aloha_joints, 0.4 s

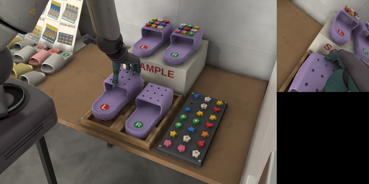R joints 35 43 20 121 -14 -16 -9, 497 -68 91, 0 7 -100, 100 1 0, 95, tips 15 -10 124, 21 101 125, 4 98 125, -13 101 122, -27 95 107. Torso joints 747. Base. Camera -232 -516 656, 71 37 -59, 46 -89 0
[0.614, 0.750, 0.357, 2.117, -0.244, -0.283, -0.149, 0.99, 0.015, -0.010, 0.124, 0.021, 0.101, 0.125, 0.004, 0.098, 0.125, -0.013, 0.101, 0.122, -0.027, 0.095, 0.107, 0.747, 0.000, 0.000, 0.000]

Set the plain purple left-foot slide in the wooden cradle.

[0.553, 0.743, 0.310, 2.104, -0.210, -0.247, -0.159, 0.84, 0.015, 0.017, 0.127, 0.021, 0.088, 0.127, 0.004, 0.087, 0.125, -0.013, 0.098, 0.122, -0.027, 0.095, 0.108, 0.747, 0.000, 0.000, 0.000]
